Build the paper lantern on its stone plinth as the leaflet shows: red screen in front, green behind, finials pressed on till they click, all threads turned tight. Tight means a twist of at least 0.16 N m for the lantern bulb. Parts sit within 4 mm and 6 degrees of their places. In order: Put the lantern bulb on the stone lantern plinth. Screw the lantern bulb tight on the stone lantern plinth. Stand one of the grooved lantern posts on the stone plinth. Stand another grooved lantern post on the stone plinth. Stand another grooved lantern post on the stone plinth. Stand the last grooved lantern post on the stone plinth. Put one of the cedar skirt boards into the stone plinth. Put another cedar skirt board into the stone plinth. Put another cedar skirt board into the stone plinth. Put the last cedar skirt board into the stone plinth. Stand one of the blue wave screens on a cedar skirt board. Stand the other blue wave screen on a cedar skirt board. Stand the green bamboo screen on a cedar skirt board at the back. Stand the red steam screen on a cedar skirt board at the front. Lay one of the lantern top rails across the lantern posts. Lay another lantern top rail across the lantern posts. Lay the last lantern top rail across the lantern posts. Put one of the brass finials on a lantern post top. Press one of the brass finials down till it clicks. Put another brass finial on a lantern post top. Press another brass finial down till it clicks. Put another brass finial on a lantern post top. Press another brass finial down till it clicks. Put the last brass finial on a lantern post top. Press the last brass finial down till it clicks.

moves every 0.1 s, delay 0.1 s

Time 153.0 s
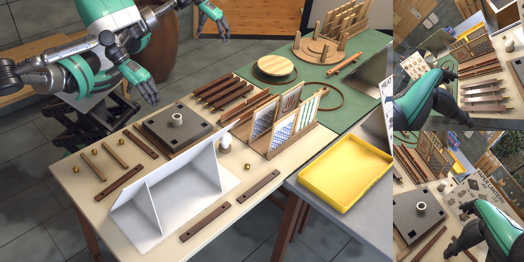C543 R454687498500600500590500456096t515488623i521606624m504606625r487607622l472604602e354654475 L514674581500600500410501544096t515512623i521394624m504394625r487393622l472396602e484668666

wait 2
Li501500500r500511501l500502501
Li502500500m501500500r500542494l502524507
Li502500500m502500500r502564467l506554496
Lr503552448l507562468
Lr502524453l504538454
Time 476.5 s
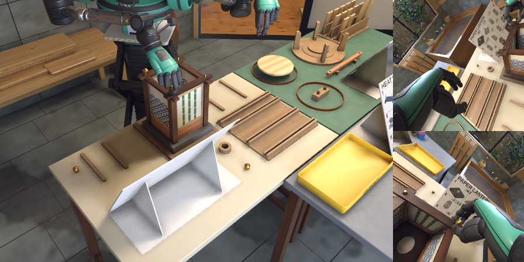C543 R479674492501600502566500425009t518541622i523564624m503565623r490540566l479539560e384630544 L555650549500600500488500599036t515479624i524428625m506428626r490460566l479461560e547662630

R499502500
hold
hold
R500500500t500509497i499496499m500496499
Rt501500500i500499500m500499500
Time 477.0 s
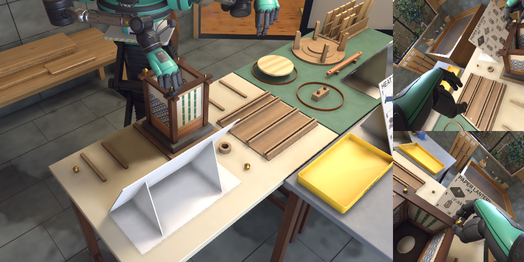C543 R478675492501600502566500425009t518541622i523564624m503565623r490540566l479539560e383630544 L555650549500600500488500599036t515479624i524428625m506428626r490460566l479461560e547662630

Rt500499500i500501500m500501500
R500499500t500499500i500502500m500502500
R500494500t499498500i500502500m500503500
R500489499t499498500i500503500m500503500
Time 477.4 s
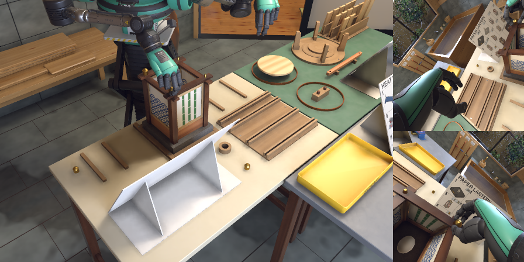C543 R478675492501600502566500425013t519538623i524566624m503566623r490540566l479539560e383630544 L555650549500600500488500599036t515479624i524428625m506428626r490460566l479461560e547662630

R501486498t500497500i500503500m500503500e503490500
R501486497t500497500i500502500e504488500
R501491498t499491501m501502501e503492500
R500497499t498490501m502501501e501497500
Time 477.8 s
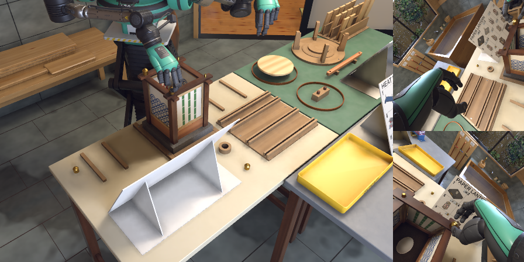C543 R479670491501600502566500425019t518535623i524570625m503570623r490540566l479539560e384627544 L555649549500600500488500599036t515479624i524428625m506428626r490460566l479461560e547662630

Rt497491501m503500501
Ri500500501m502499501
hold
hold
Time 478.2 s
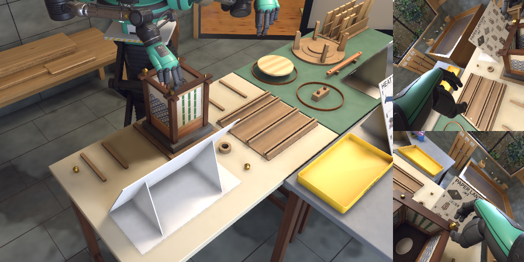C543 R479670491501600502566500425030t515525624i524570625m506570625r490540566l479539560e385626544 L555650549500600500488500599036t515479624i524428625m506428626r490460566l479461560e547662630

Rt500504500i500496500m500496500
Ri500495500m500495500
Ri500495500
Rt500503500i500495500m500495500
Rt500503500i500495500m500495500
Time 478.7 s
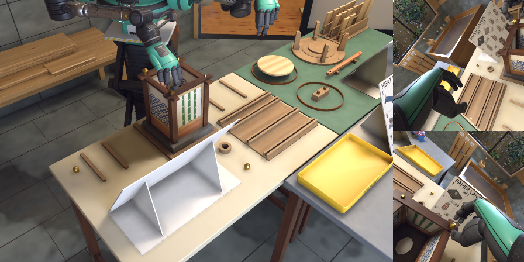C543 R479670491501600502566500425022t515528624i524565626m506566625r490540566l479539560e385626544 L555650549500600500488500599036t515479624i524428625m506428626r490460566l479461560e547662630

Ri500494500
Rt500503500i500494500m500495500
Rt499503500i500494500m500495500
Rt499503500i500494500m500495500
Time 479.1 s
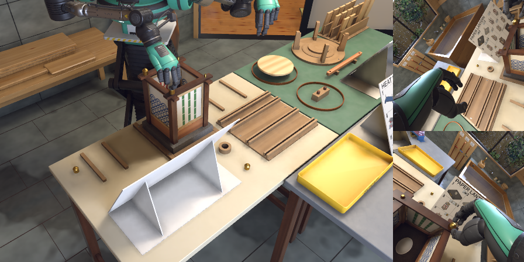C543 R479670491501600502566500425013t516531624i524559626m506560625r490540566l479539560e384626544 L555650549500600500488500599036t515479624i524428625m506428626r490460566l479461560e547662630

Rt500504500i500494500m500495500
Rt500504500m500495500
Rt500504500i500497499m500495500
Rt500504500
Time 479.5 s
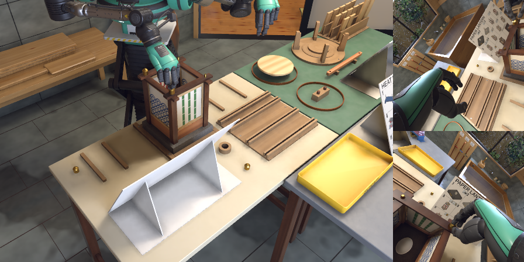C543 R479670491501600502566500425001t515536624i524552626m506553625r490540566l479539560e385626544 L555650549500600500488500599036t515479624i524428625m506428626r490460566l479461560e547662630

Rt500504500
Rt500504500
Rt500504500
Rt501511496i498495498m500494497r500500499l500501499
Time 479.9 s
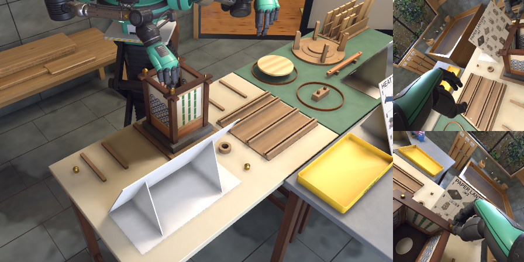C543 R479670491501600502566500425000t515540624i524551625m506551625r490540566l479539560e385626544 L555650549500600500488500599036t515479624i524428625m506428626r490460566l479461560e547662630

Rt503527487i496486494m499486492r500500497l500500498
Rt504532482i495483492m498484490l501500497
Rt503523489i496488495m499489494r500500497l501500497
Rt502513494i497493497m499494497r500500497
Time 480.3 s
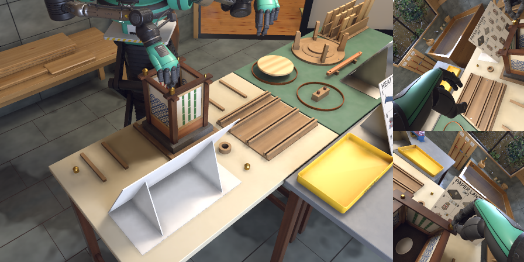C543 R479670491501600502566500425000t515545623i524549625m506548624r490540564l479539558e385626544 L555650549500600500488500599036t515479624i524428625m506428626r490460566l479461560e547662630

Rt500503498i499497499m499499499r500500497l500500497
R500501500t500498500i501499500m501502501r500500497
R500503500i501499500r500500497l500500498
R500505500r500501499l500501499
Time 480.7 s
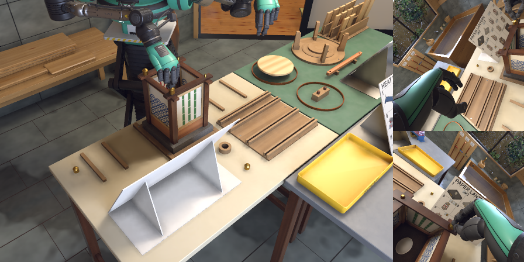C543 R479670491501600502566500425000t515543623i524551625m505549624r490540560l479539555e385626544 L555650549500600500488500599036t515479624i524428625m506428626r490460566l479461560e547662630

R500505500r500502500
R500506500
R500508500t500504499i498497499m500498500r499501502l500500501
R499510500l500500502
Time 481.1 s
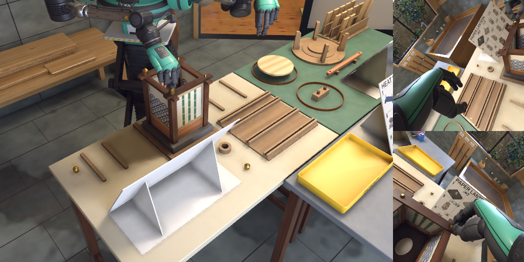C543 R479671491502600501566500425000t515542623i525551626m506548624r490541559l479540554e385627544 L555649549500600500488500599036t515479624i524428625m506428626r490460566l479461560e547662630

R499512500r500499502
R499514500i499496498r500499502l501500502
R499515500t500506499
R499517500i498496498
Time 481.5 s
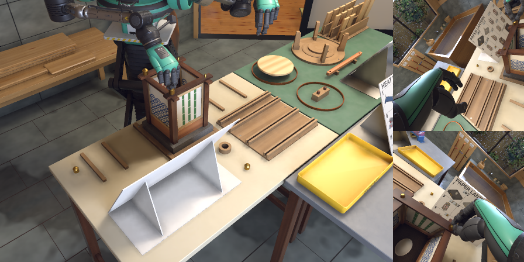C543 R479671491503600501567499425000t516541623i525551626m505546623r490541562l479540556e384628544 L555649549500600499488501599036t515479624i524428625m506428626r490460566l479461560e547662630

R499519499
R499521499
R501501497500500500500
R500501498501500501500
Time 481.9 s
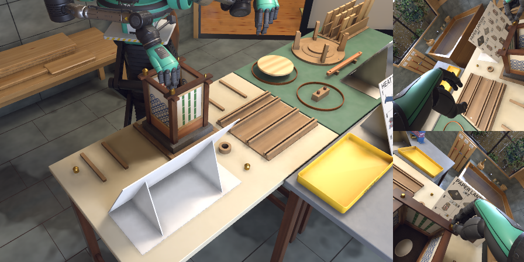C543 R479671491503600500567498426000t516543624i525553626m505546623r490541563l479540557e384628544 L555649550500600499488501599036t515479624i524428625m506428626r490460566l479461560e546662630

hold
Rm500499499
hold
hold
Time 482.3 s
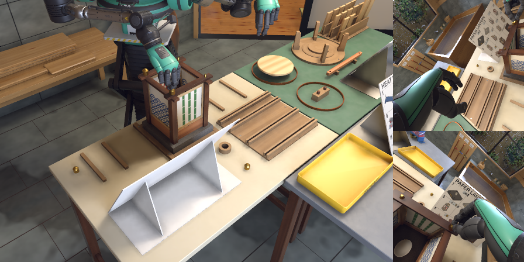C543 R479671491503600501567499426000t516543624i524551625m506547624r490541563l479540557e384628544 L555650549500600500488500599036t515479624i524428625m506428626r490460566l479461560e547662630

hold
hold
R499496500501500501500t500503498i499497499m500501500r500500501l500500501
R497490498t499493500i501507501m501511502r500500502
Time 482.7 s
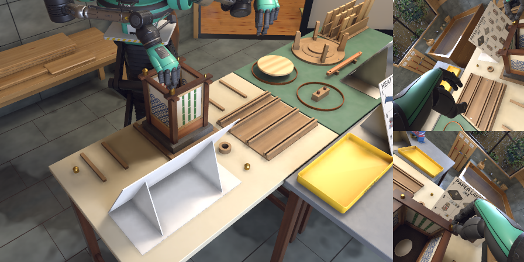C543 R479671491503600501567499426000t516543624i524551625m506547624r490541563l479540557e384628544 L555649549500600500488500599036t515479624i524428625m506428626r490460566l479461560e547662630

R491489489501501501500t499482501i501516501m501518501l500500502
R483496478t499479501i501521501m500518500r500500502e496492501
R471506469500502500500i499515499m500515500r500500502e490494500
R459515465500502500500l500499501e482503500
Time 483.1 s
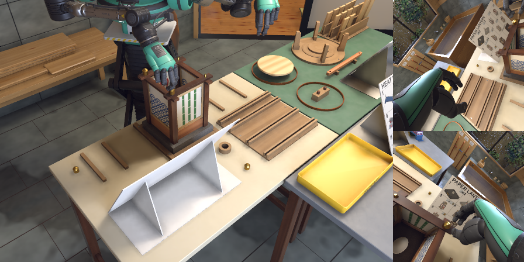C543 R476668487501600502566501425021t515529625i525565626m506564625r490541565l479540558e384625544 L556650549500600500488500599036t515479624i524428625m506428626r490460566l479461560e547662630

R451526468500503500500e475516500
R449533475500503500500m500502500e471523501
R448538482500503501500e468522504
R448540487
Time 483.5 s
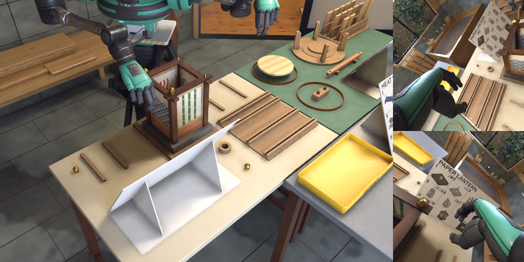C543 R457678473501600502563501422036t515521624i523572625m506572625r490540566l478539559e375630544 L555650549500600500488500599036t515479624i524428625m506428626r490460566l479461560e547662630

R449542492500502501500
R449544495500503501500
R450545497500503501500
R450545498500502500500e472518513
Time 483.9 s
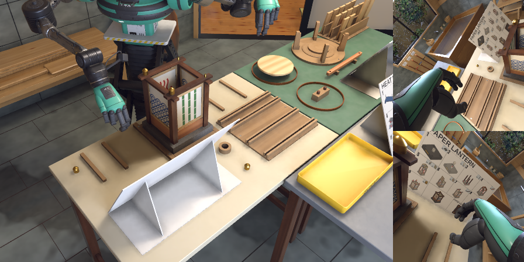C543 R435696469500600502560502420036t515521624i523572625m506572625r490540566l478539559e361639548 L555650549500600500488500599036t515479624i524428625m506428626r490460566l479461560e547662630

R450544499500502500500e475517513
R449544499500503501500e478517514
R449542498500503501500e483518514
R449539496e488517512
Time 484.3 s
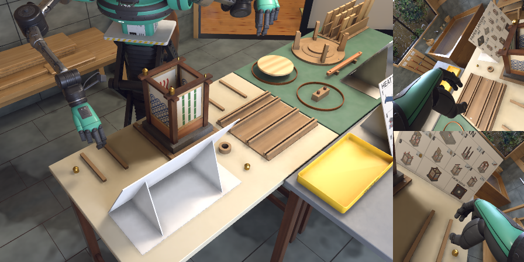C543 R414715469499600502558502418036t515521624i523572625m506572625r490540566l478539559e351647553 L555650549500600500488500599036t515479624i524428625m506428626r490460566l479461560e547662630

R455533493500502500500
R464526491
R479519492
R490514494
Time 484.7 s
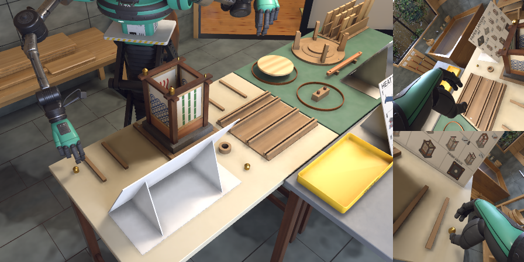C543 R395729466499600502555502417036t515521624i523572625m506572625r490540566l478539559e348654557 L555649549500600500488500599036t515479624i524428625m506428626r490460566l479461560e547662630

R497508497
hold
hold
hold
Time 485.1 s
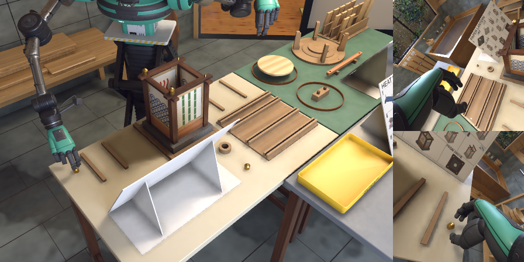C543 R392733464499600502555502417036t515521624i523572625m506572625r490540566l478539559e350656557 L555650549500600500488500599036t515479624i524428625m506428626r490460566l479461560e547662630

hold
hold
R500499500
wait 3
R501509499499500500500
R502517499498499500500 L500500500
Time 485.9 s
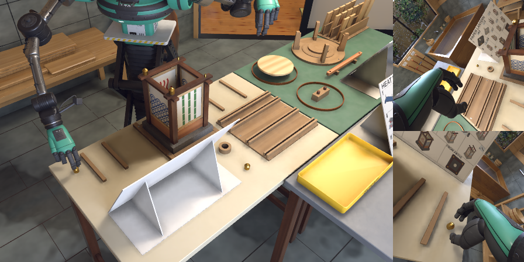C543 R392733464499600502555502417036t515521624i523572625m506572625r490540566l478539559e350656557 L555650549500600500488500599036t515479624i524428625m506428626r490460566l479461560e547662630

R502522500
R501521500
R499514500
hold
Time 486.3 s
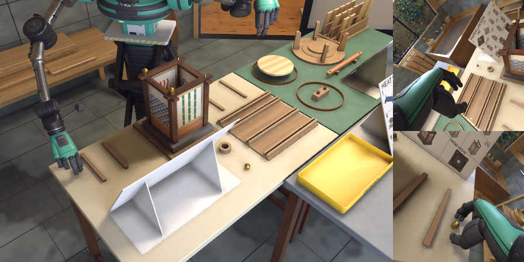C543 R393741464499600501556501417036t515521624i523572625m506572625r490540566l478539559e355661557 L555650549500600500488500599036t515479624i524428625m506428626r490460566l479461560e547662630

hold
hold
Rt501509501i499496501m497495501
Rt502517498i499491498m498491497
Rt502518497i499491498m499491497
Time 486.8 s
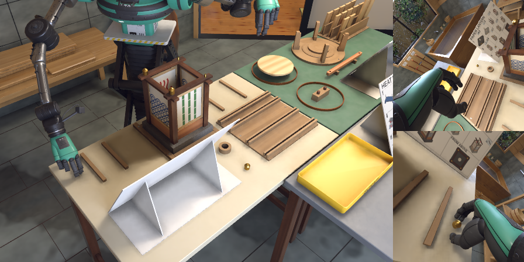C543 R393742464499600500556501417034t515522625i523572625m505572625r490540566l478539559e356661557 L555650549500600500488500599036t515479624i524428625m506428626r490460566l479461560e547662630

Rt503519495i499491498m500491497
Rt502517495i499491497m500491496
Rt502519493
Rt500519493
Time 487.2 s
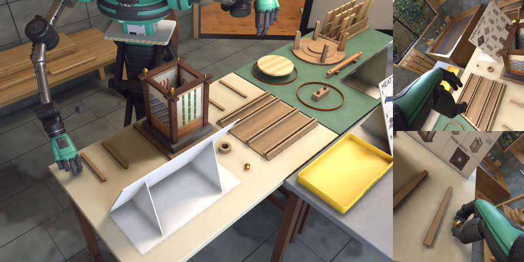C543 R393742464499600500556501417011t518538623i522564624m504563623r490540566l478539559e356661557 L555650549500600500488500599036t515479624i524428625m506428626r490460566l479461560e547662630

Rt499520492
Rt499519492m501494497
hold
Ri499491497
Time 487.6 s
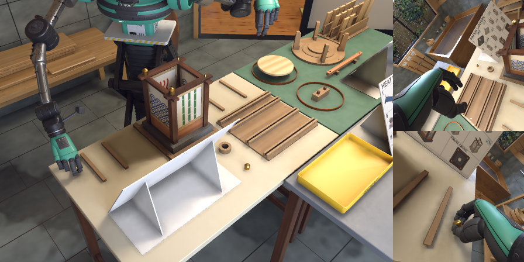C543 R393742464499600500556501417010t518539623i522565624m503563622r490540566l478539559e356661557 L555650549500600500488500599036t515479624i524428625m506428626r490460566l479461560e547662630

hold
R500498500
R500490500
R501480501500499500500
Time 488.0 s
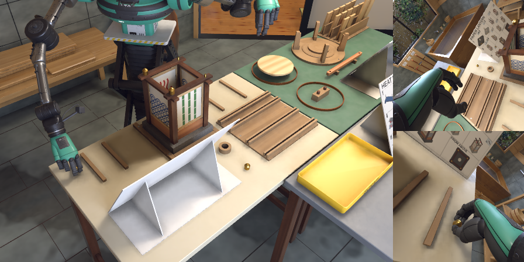C543 R393742464499600500556501417010t518540623i522565624m504564622r490540566l478539559e356661557 L555650549500600500488500599036t515479624i524428625m506428626r490460566l479461560e547662630

R508469505500496500500e481483500
R517462511500493500500e479479501
R526455516500490500500e481478501
R533452519501489500500e486479500
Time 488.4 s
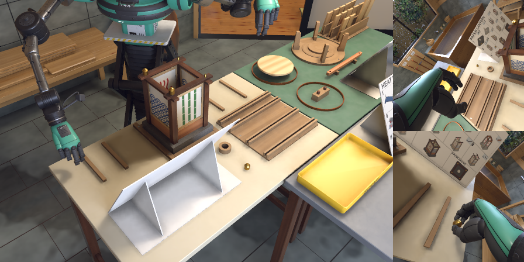C543 R397728467499600500562500421010t518540623i522565624m504564622r490540566l478539559e348655557 L555650549500600500488500599036t515479624i524428625m506428626r490460566l479461560e547662630

R538452520501488500500e492480497
R540453520501487499500e498482495
R542454520501487499500e503482493
R543456520501487500500
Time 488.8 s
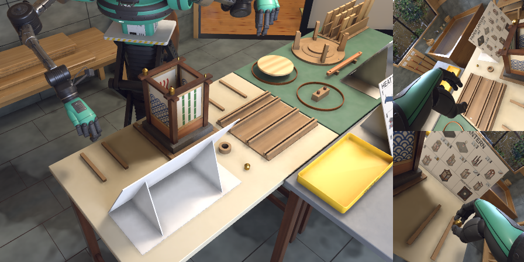C543 R413708475499600500575501433010t518540623i522565624m504564622r490540566l478539559e344647556 L555650549500600500488500599036t515479624i524428625m506428626r490460566l479461560e547662630

R544458521501486500500
R545459521501486499500
R545461523501486499500
R544464524501486500500
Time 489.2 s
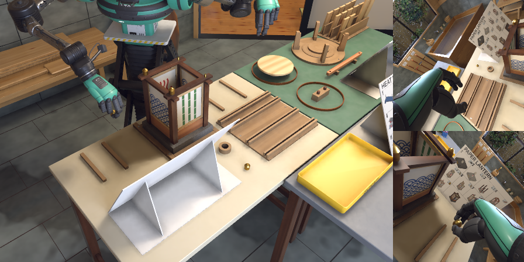C543 R431691484499600501586501449010t518540623i522565624m504564622r490540566l478539559e348640553 L555650549500600500488500599036t515479624i524428625m506428626r490460566l479461560e547662630

R544465526501485500500e520484490
R544468529501485500500
R543471532500485499500
R542474536501484499500
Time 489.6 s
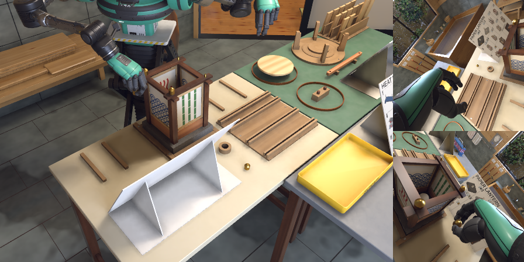C543 R450677496499600501595501469010t518540623i522565624m504564622r490540566l478539559e357634548 L555650549500600500488500599036t515479624i524428625m506428626r490460566l479461560e547662630

R540479540501484500500
R539482543501485500500e521491495
R536487547500485499500e519493496
R533491550501485499500e518496497
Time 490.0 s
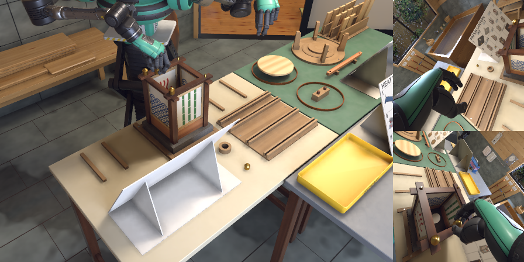C543 R467668513499600502600501491010t518540623i522565624m504564622r490540566l478539559e366631546 L555650549500600500488500599036t515479624i524428625m506428626r490460566l479461560e547662630

R529496553501486500500
R525500553501487500500
R519504547500488499500
R513506538500490499500
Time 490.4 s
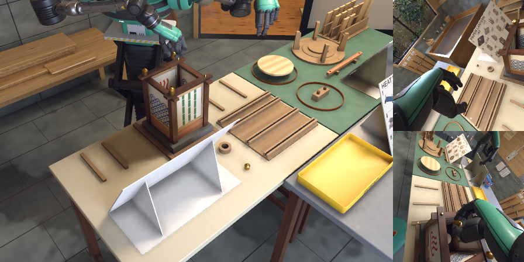C543 R479667535499600502599501512010t518540623i522565624m504564622r490540566l478539559e373630545 L555650549500600500488500599036t515479624i524428625m506428626r490460566l479461560e546662631

R507510523501494500500
R503511511501497500500e502503500
R500507503
hold
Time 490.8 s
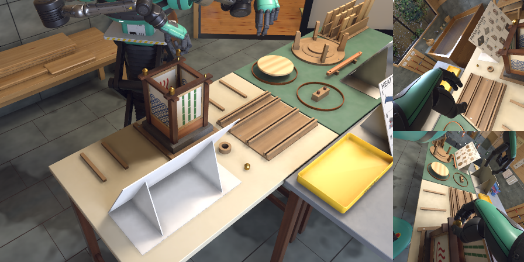C543 R481671544499600502598500520010t518540623i522565624m504564622r490540566l478539559e376632545 L555650549500600500488500599036t515479624i524428625m506428626r490460566l479461560e546662631

hold
hold
R500501500
R500503499
R499504499499500500500
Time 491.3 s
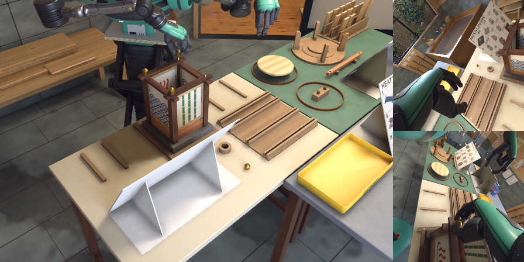C543 R481671544499600503598500520010t518540623i522565624m504564622r490540566l478539559e376632545 L555650549500600500488500599036t515479624i524428625m506428626r490460566l479461560e546662631

R499504500
R500504500
R500504500
R500504500
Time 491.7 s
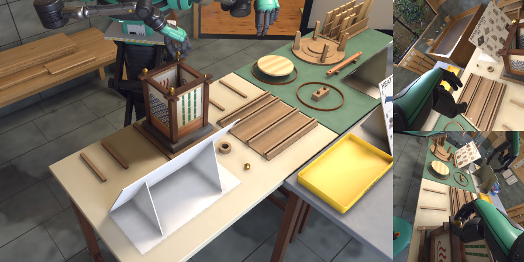C543 R481673543499600502598500520010t518540623i522565624m504564622r490540566l478539559e375633545 L555650549500600500488500599036t515479624i524428625m506428626r490460566l479461560e546662631

R500504500
R500503500
hold
hold
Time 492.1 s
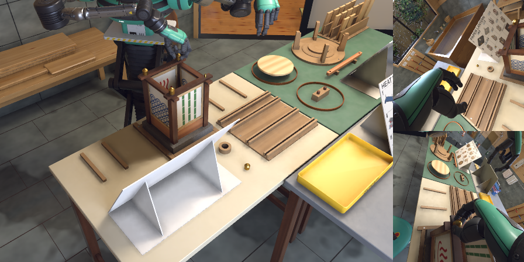C543 R481675543499600502598500520010t518540623i522565624m504564622r490540566l478539559e375634545 L555650549500600500488500599036t515479624i524428625m506428626r490460566l479461560e546662631

hold
Rt500509497i499495499m500496499
Rt500499500i500499500m500499500
Ri500501500m500501500
R500499500t500499500i500502500m500502500
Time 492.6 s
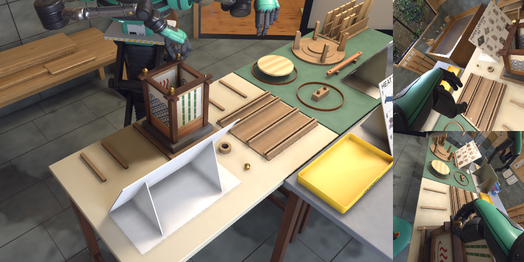C543 R481675544499600502598500520012t518538623i522566624m503564623r490540566l478539559e375634545 L555650549500600500488500599036t515479624i524428625m506428626r490460566l479461560e546662631

R500494500t500499500i500502500m500503500
R500489500t500498500i500503500m500503500
R502486500t500497500i500503500m500503500
R503487500t500498500i500502500
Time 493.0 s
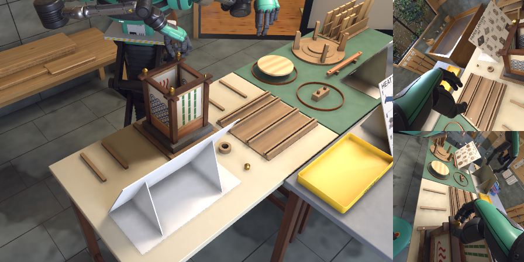C543 R481671543499600502598500520018t518535623i522569624m503568623r490540566l478539559e376632545 L555650549500600500488500599036t515479624i524428625m506428626r490460566l479461560e546662631

R502492500t499492501m501502501
R501497499t498491501i501501501m502501502
Rt498491501i501500501
Ri501499501m502499501
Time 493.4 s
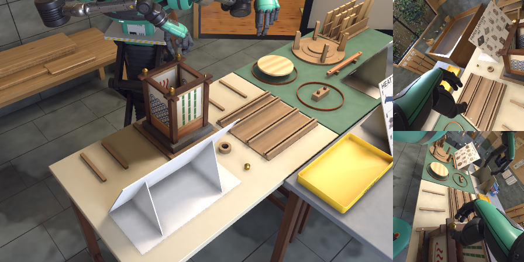C543 R482669543499600502598500520029t516527624i523571625m505570625r490540566l478539559e377632544 L555650549500600500488500599036t515479624i524428625m506428626r490460566l479461560e546662631

Rt499503500
Rt499506500i500495500m501496500
Ri500495500m500496500
Rt500504500i500495500m500496500
